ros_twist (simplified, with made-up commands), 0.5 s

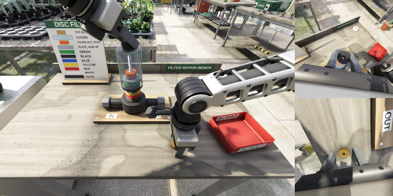R 308 -92 14, 0 0 -100, 100 1 0, 57. L 472 49 274, 50 -49 -71, -70 -71 0, 35. Base. Head 0 43. Camera 123 0 391, 73 0 -69, 0 -100 0

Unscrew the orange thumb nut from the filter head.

right_twist: {linear: {x: 0.024, y: 0.022, z: 0.175}, angular: {x: 0.00, y: 0.00, z: -0.80}}
right_gripper: {position: 0.057}
left_twist: {linear: {x: 0.000, y: 0.001, z: 0.190}, angular: {x: 0.00, y: 0.00, z: 0.00}}
left_gripper: {position: 0.025}
cmd_vel: {linear: {x: 0.000, y: 0.000}, angular: {z: 0.000}}
head: {pan: 0.00, tilt: 0.00}
